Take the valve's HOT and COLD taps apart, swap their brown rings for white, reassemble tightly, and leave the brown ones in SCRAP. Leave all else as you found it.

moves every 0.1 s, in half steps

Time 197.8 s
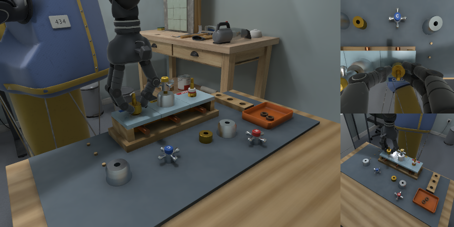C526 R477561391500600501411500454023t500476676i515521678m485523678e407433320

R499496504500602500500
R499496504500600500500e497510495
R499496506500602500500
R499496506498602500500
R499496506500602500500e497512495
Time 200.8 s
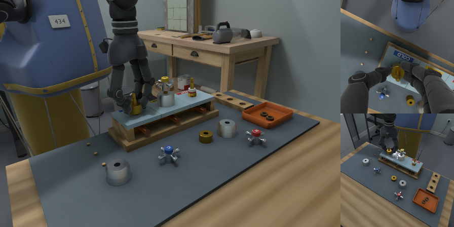C526 R475561392500600501553500585022t500476676i515517677m485524678e406439317

Rt500499500i500501500m500501500
Rt500498500i500502500m500502500
Rt500497500i500504500m500503500
Rt500497500i500504500m500504500
Rt500495500i500510500m500505500
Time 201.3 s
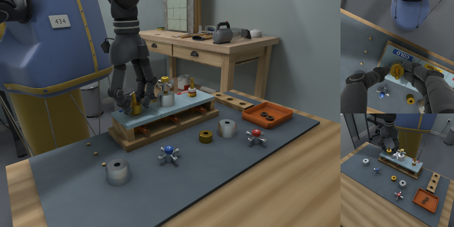C526 R476561391500600501554499584032t500470676i515522677m485528678e406439317

Rt500495500i500511500
Rt500497500i500511501m500502500
Rt500499500i500504501
Rt500501500i500500501
Ri500498500
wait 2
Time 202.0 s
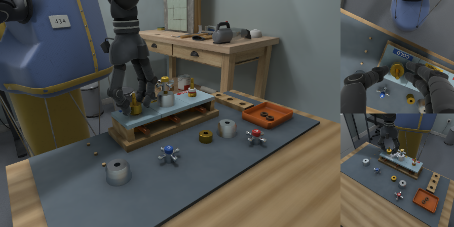C526 R476561391500600501554499584041t500468676i515531678m485530678e406439317

R498476502t500496500i500504500m500505500
R498454502t500487500i500512500m500513500
R499440504t500487500i500513500m500513500
R498440502m500510500e475470507
R498448490500496500500e468474505
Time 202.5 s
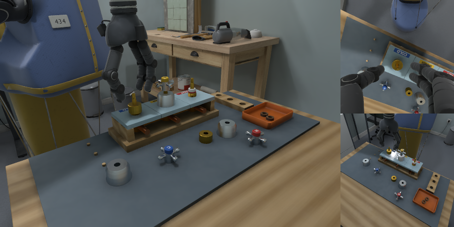C526 R476549391500600501554499584066t500455676i515543678m485543678e402433318

R496462472500490500500
R493482440500482502500e445490491
R490500414500476502500e433488492
R489514400498474500500e431504482
R486526399498472498500e439528474
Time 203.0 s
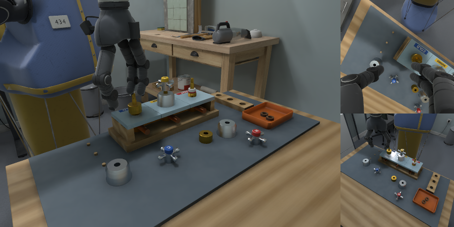C526 R474549371500600501537499593068t500454676i515544678m485544678e387430316

R487538403498472500500e449542470
R488550408498474500500e458560466
R489564421498478500500
R490574435498480498500
R495574456498486498500
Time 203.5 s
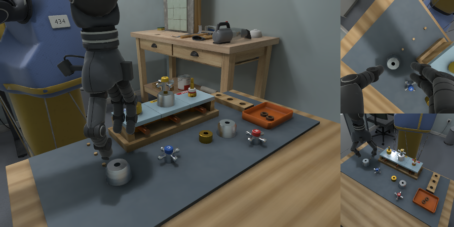C526 R472565350500600502517499599068t500454676i515544678m485544678e378443309

R497566478
R499540494
R498512502
hold
hold
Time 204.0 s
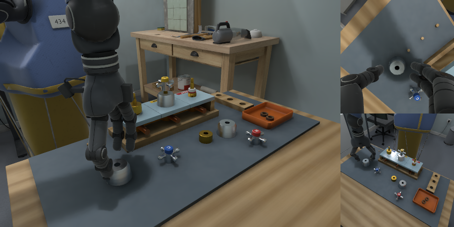C526 R471572348500600501516499599068t500454676i515544678m485544678e378449307

R499502504
R499512504500498500500
R499524504e508510498
R500532502
R500530502
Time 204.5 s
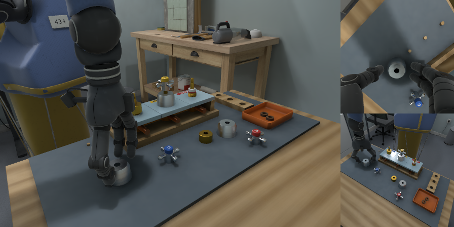C526 R472578348500600501515499599068t500454676i515544678m485544678e380450307

R498522502
R499510504
hold
hold
Rt500504500i500496500m500496500
Rt500505500i500495500m500495500
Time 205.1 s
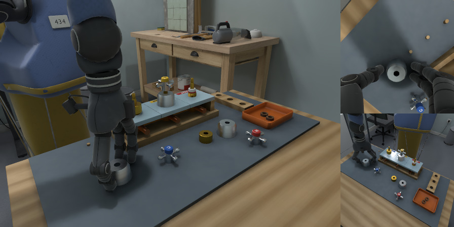C526 R471580348500600501515499599067t500455676i515544678m485544678e381452306

Rt500505500i500495500m500495500
Rt500505500i500495500m500495500
Rt500505500i500495500m500495500
Rt500505500i500495500m500495500
Rt500499500i500495500m500495500
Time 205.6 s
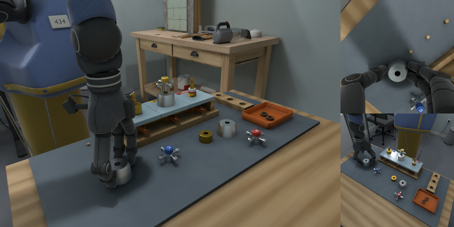C526 R471580348500600501515499599051t500463677i515536678m485536678e381452306

Rt500498500i500495500m500494500
Ri500495500m500495500
Ri500495500m500494500
Ri500495500m500499500
Rt500501500i500499500m500499500
Rt500508499i500496499m500495499
Rt500514497i500492497m500490497
Rt500517495i500489496m500488496
Rt500516496i500489497
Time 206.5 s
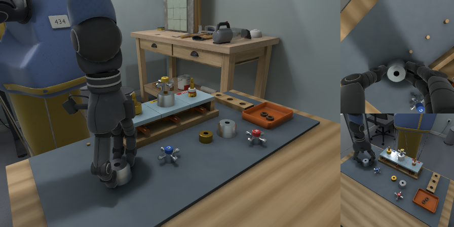C526 R471580348500600501515499599045t500462676i515530678m485530678e381452306

Rt500516496i500488497m500487497
Ri500487497
hold
R498492502
R499468504
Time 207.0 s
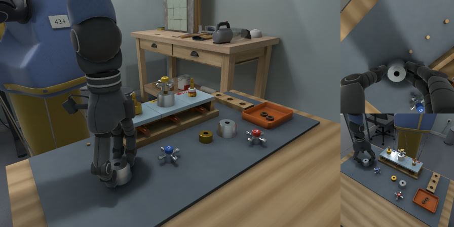C526 R471580348500600501515499599045t500463676i515530678m485530678e381452306

R500440510
R504416528e493458514
R506406548e504448520
R511406569e517446523
R510416584e528450525
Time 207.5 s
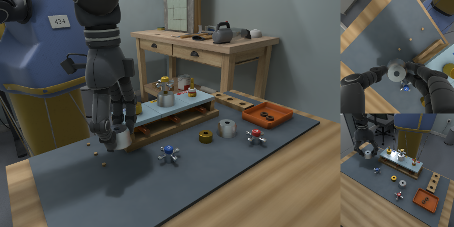C526 R472560357501600500515499599045t500463676i515530678m485530678e380441310

R512428594e536452527
R514438601e545454529
R513448606e551458530
R513456606e556464531
R512474594e553476526
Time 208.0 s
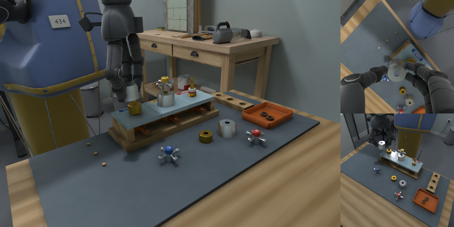C526 R475545382500600500515500599045t500463676i515530678m485530678e393428319

R510496574e547490519
R503522542
R501538516
R498530502
R498510502
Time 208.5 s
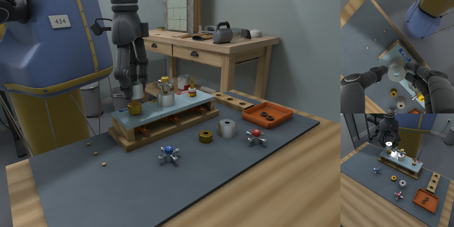C526 R476550391500600501515499599045t500463676i515530678m485530678e402429321

hold
hold
R499508506
R499518506
R499524504
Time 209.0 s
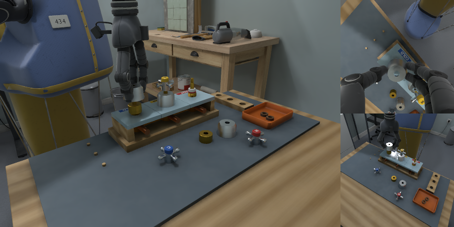C526 R476552392500600501515499599045t500463676i515530678m485530678e403430320

R501522504
R499526504
R499530504e509518496
R498530502
R500524502
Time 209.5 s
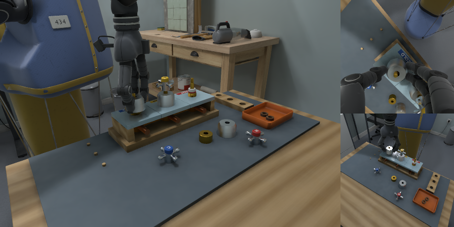C526 R476560392500600501515499599045t500463676i515529678m485529678e406434320

R498514502
hold
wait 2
Rt500508498i500494498m500493498
Rt500501500i500499500m500499500
Rt500499500i500502500m500502500
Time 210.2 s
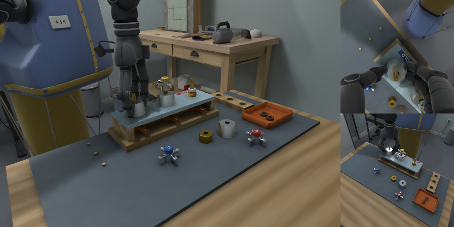C526 R476562392500600501515499599046t500462676i515530678m485530678e407436319

Rt500498500i500503500m500503500
Rt500497500i500504500m500504500
Rt500493500i500511500m500511500
Ri500509500
Rt500497500m500507500
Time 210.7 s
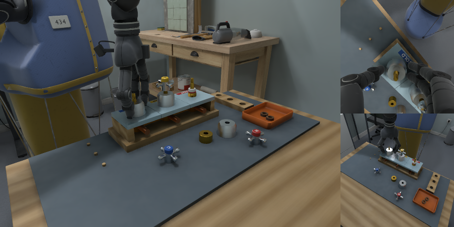C526 R476562392500600501515499599062t500455676i515539678m485539679e407435319

Rt500502500
hold
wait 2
R500478502
R500456502
R499444504
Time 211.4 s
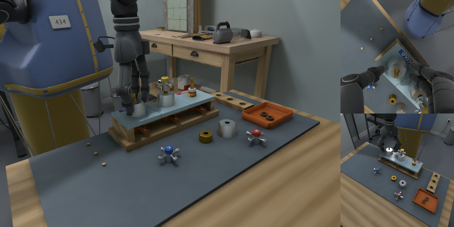C526 R476558392500600501515499599062t500457676i515541678m485541678e405433320

R501444504e477470507
R504448499e477470507
R510454490t500504500i500496500m500495500
R526472468t500505500i500495500
R542490446t500505500m500494500
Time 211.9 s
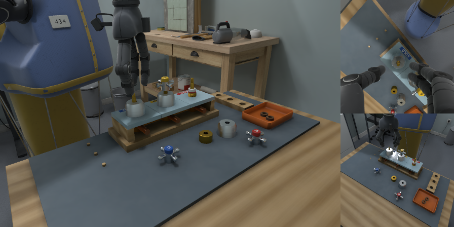C526 R479547389500600501515499599057t500459676i515539678m485538679e400427321

R553510431t500505500i500496500e504520491
R558526426t500504499m500496499e512524491
R556540429t500502500m500499500e518530490
R551552434498500498500
R545564443
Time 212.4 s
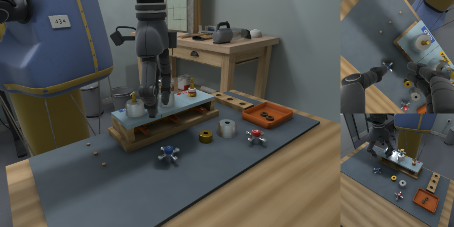C526 R493554371499600502515499599049t500464676i515535678m485535678e404434319

R535576454
R522574471e527544490
R512562487
R504534499
hold
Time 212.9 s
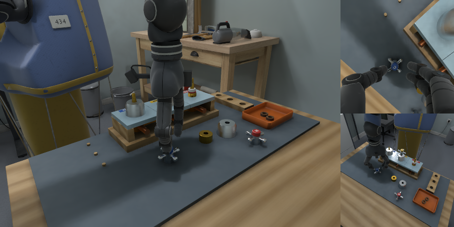C526 R499571363499600501515499599049t500464676i515535678m485535678e410443317

R499498504
hold
R498500502
R498504502
R496512501
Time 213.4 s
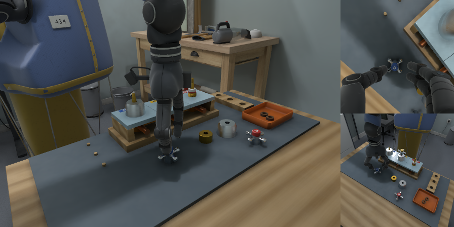C526 R499572363500600501515499599049t500464676i515535678m485535678e410443317

R496524501
R498534502
R499532504
R498524502
R498510502
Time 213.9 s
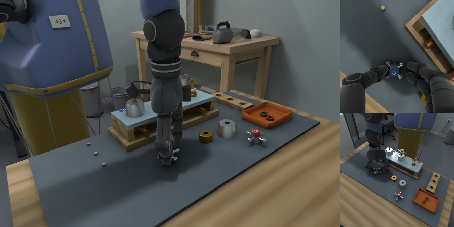C526 R499579363500600501515499599049t500464676i515535678m485535678e412448315

R498502502
hold
Rt500504500i500496500m500495500
Rt500505500i500495500m500494500
Ri500495500
